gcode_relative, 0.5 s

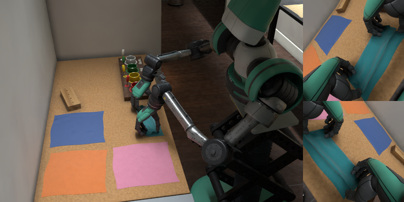R 450 -215 822, -24 -9 -97, 91 34 -25, 41, tips 15 18 124, 21 75 125, 4 74 125, -13 76 122, -27 78 109. L 449 -36 823, -25 10 -96, -91 33 27, 41, tips 15 -19 125, 21 -73 125, 4 -76 125, -13 -76 121, -28 -78 109. Base. Camera 602 1130 1763, -11 -82 -56, -99 14 -1

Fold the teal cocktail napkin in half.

T1 G91 G1 X6.5 Y-0.2 Z0.0 A0.0 B0.0 C0.0 S45.1
T1 M100 (index) -0.3 1.0 0.7
T1 M100 (middle) 0.2 1.0 0.2
T2 G91 G1 X5.9 Y0.3 Z-1.0 A0.0 B0.0 C0.0 S42.6
T2 M100 (index) 0.0 -2.4 -0.5
